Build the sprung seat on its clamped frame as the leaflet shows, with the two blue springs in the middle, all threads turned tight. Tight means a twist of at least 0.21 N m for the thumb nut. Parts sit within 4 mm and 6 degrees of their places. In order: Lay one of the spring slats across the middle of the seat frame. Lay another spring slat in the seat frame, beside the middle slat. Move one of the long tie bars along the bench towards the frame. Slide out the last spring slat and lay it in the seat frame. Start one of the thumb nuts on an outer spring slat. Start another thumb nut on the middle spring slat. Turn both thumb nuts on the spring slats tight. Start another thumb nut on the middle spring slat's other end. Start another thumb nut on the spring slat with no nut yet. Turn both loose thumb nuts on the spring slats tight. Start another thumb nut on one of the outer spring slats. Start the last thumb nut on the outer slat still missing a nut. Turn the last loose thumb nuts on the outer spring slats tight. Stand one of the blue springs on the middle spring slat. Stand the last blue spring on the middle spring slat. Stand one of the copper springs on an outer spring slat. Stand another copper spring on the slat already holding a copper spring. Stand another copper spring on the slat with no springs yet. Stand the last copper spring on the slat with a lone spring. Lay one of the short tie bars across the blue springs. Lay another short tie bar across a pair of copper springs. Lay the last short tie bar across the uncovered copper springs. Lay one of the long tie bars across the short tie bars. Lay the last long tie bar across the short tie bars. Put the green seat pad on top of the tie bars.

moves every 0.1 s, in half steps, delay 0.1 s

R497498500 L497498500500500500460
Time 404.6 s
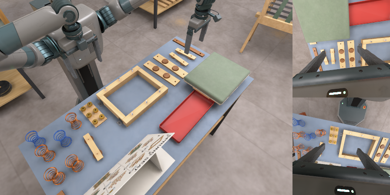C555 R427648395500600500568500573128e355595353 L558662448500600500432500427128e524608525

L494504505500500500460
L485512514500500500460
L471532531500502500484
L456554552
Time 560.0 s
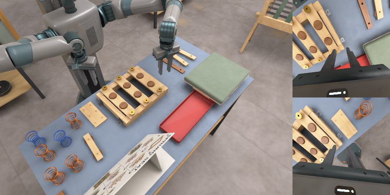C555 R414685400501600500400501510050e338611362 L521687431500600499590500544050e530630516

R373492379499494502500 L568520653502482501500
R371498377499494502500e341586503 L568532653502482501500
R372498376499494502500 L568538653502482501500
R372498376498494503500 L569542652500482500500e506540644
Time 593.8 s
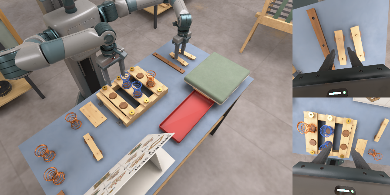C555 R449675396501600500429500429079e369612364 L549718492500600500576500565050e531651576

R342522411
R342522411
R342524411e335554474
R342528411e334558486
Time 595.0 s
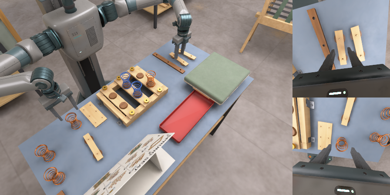C555 R393699364500600500429500429079e309639358 L549718492500600500576500565050e531651576

hold
hold
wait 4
R500498503
hold
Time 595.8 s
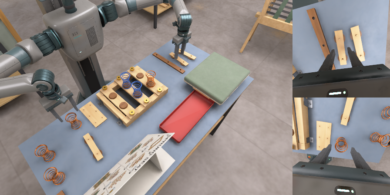C555 R393699364500600500429500430079e309639358 L549718492500600500576500565050e531651576

hold
hold
hold
R497510500
R496526499
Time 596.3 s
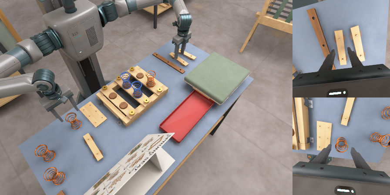C555 R394700364500600500429500429079e309639358 L549718492500600500576500565050e531651576

R496552499
R496576499
R497594500
R497600500e505534493
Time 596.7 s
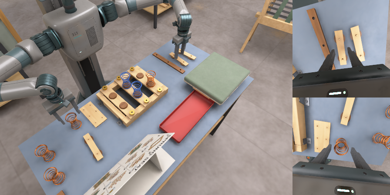C555 R393710364499600500429500430079e309644357 L549718492500600500576500565050e531651576

R499594502e502528494
R498582503
R498560503
R499542502
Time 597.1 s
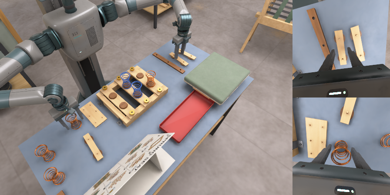C555 R393724364500600500429500429079e309648356 L549718492500600500576500565050e531651576

hold
R499510502500500500469
hold
hold
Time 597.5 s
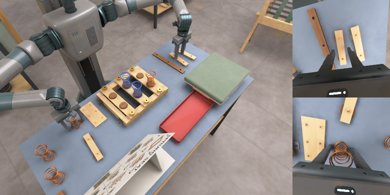C555 R393727364500600500429500429058e309649356 L549718492500600500576500565050e531651576

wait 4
R499486502
R500470503
R509442511
R521416522
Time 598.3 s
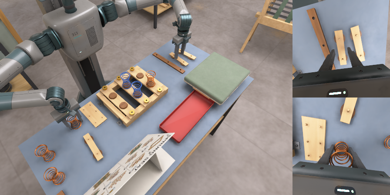C555 R393725364500600500429500430058e309648356 L549718492500600500576500565050e531651576

R544394541
R568386563e581426489
R590390581
R602400594
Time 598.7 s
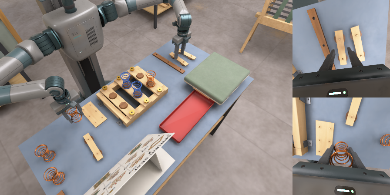C555 R401709371500600500429500430058e320638355 L549718492500600500576500565050e531651576

R611414603
R617426609e654422508
R620434611e658424518
R623442614e660428530
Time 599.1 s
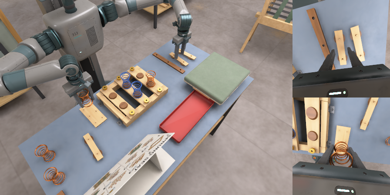C555 R419696386499600499429499430058e344625355 L549718492500600500576500565050e531651576

R623446614e660436540
R625450615e659444548
R625454615e657450559
R625456615e653456568
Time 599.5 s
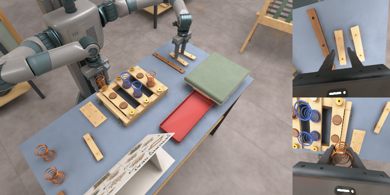C555 R439687404499600499429499430058e369615363 L549718492500600500576500565050e531651576

R626462616e650462576
R626468616
R626486616
R625508615
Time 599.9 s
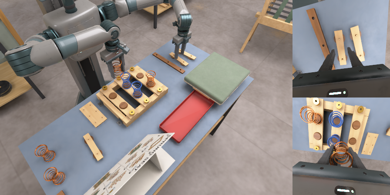C555 R459681422499600500429499430058e393609376 L549718492500600500576500565050e531651576

R614546605
R599580589
R570610564
R544622541
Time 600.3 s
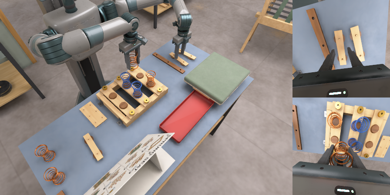C555 R478689439498600500429498430058e413614388 L549718492500600500576500565050e531651575

R521606519
R507580507
R499544502
R497520500
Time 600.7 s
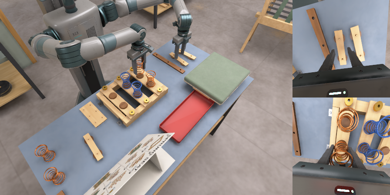C555 R482705443499600500429499430058e419622389 L549718492500600500576500565050e531651575

hold
hold
hold
hold
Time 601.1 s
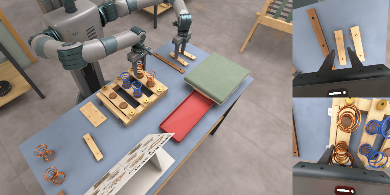C555 R482707443499600500429499429058e419622388 L549718492500600500576500565050e531651576

hold
hold
R496498499
R494498498
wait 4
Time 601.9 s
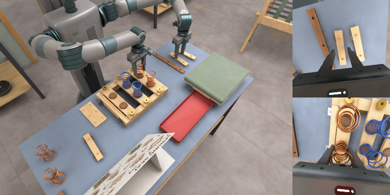C555 R482707442499600500429499429058e418622388 L549718492500600500576500565050e531651576

R498510499
R498522496
R498532496
R498532499
R497522500
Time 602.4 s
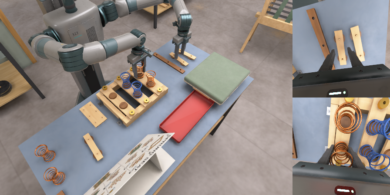C555 R482711442499600500429499430058e419625388 L549718492500600500576500565050e531651576

R497512500498500499516
hold
hold
hold
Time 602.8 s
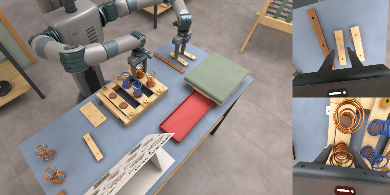C555 R482713442500600499429499430074e420626388 L549718492500600500576500565050e531651576

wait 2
R497496500
R497484500
R497464500e494478505
R497428500
R497392500
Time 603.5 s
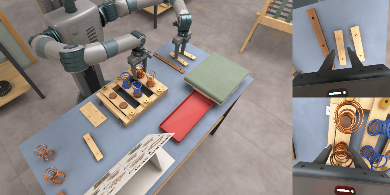C555 R482710442500600499429499430074e419623388 L549718492500600500576500565050e531651576

R497360500
R496342499
R492346494
R485360482502500501504
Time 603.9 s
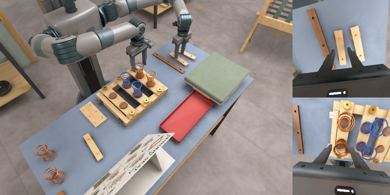C555 R482689442500600499429499430074e414611391 L549718492500600500576500565050e531651576

R466386451
R446408418
R424436385
R409462365
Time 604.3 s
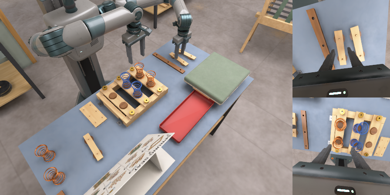C555 R477671434500600500429500429078e403605386 L549718492500600500576500565050e531651575

R404486354500500500500
R402500350e379524415
R401510352e379530422
R401514352
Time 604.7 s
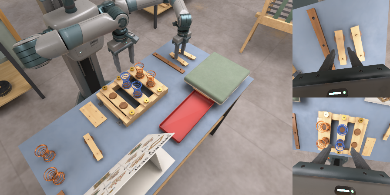C555 R463668411500600500429500429078e384608371 L549718492500600500576500565050e531651576

R401516352
R402518350
R401520349
R402520350e387546459
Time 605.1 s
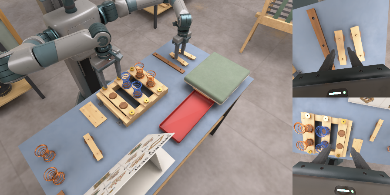C555 R448671387500600500429500429078e364615361 L549718492500600500576500565050e531651576

R402518350e391544467
R401518352e398542475
R399518351e405544479
R401518352e411542484
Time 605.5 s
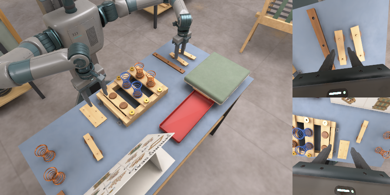C555 R432674363500600501429500429078e347622356 L549718492500600500576500565050e531651576

R402518350
R402518350
R402520350
R402520350
